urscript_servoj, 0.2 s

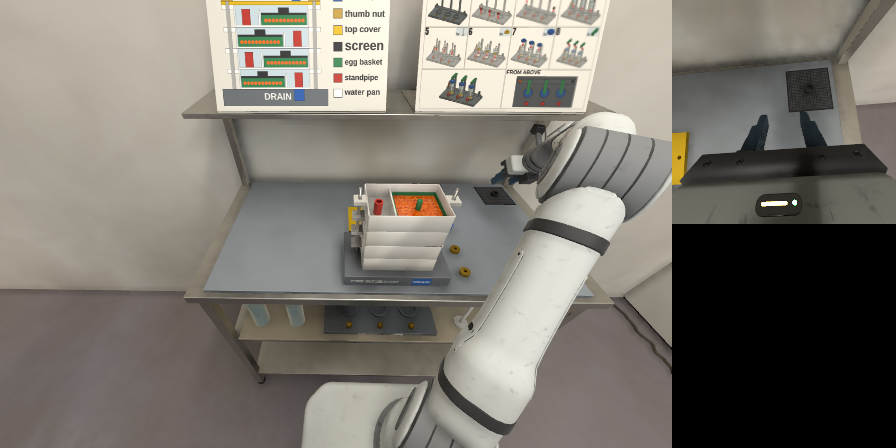R joints 36 35 75 28 46 -52, 686 -362 137, 56 2 -83, 1 -100 -1, 45. Torso joints 386. Base. Head 1 43. Camera 6 152 572, 73 2 -68, 2 -100 0
servoj([0.6304, 0.6109, 1.3050, 0.4969, 0.8033, -0.9110])
rq_move(150)
set_torso([0.386])
set_base([0.000, 0.000, 0.0000])
set_head([0.0250, 0.7521])

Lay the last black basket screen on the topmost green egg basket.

servoj([0.6407, 0.7700, 1.0904, 0.4525, 0.8672, -0.8748])
rq_move(157)
set_base([0.000, 0.000, -0.0001])
